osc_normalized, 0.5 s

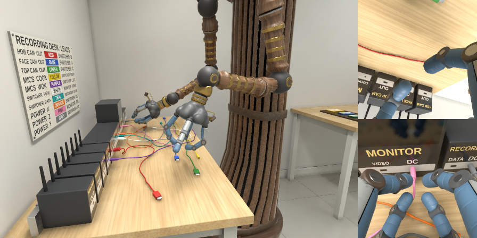R 557 -372 91, 86 -27 -44, -51 -59 -63, 26, tips 0 -23 179, 23 0 179, 0 23 179, -23 0 178. L 500 325 130, 42 0 -91, -78 50 -36, 33, tips 0 26 163, 146 0 158, 0 -26 163, -146 0 157. Base. Camera 764 1042 436, -33 -91 -25, -94 35 -3

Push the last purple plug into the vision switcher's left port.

[-0.266, 0.053, 0.240, 0.023, 0.167, -0.002, 0.73, 0.000, 0.000, 0.000, 0.000, 0.000, 0.000, 0.000, 0.000, 0.000, 0.000, 0.000, 0.000, 0.000, 0.000, 0.000, 0.000, 0.000, 0.000, 0.66, 0.000, 0.000, 0.000, 0.000, 0.000, 0.000, 0.000, 0.000, 0.000, 0.000, 0.000, 0.000, 0.000, 0.000, 0.000]
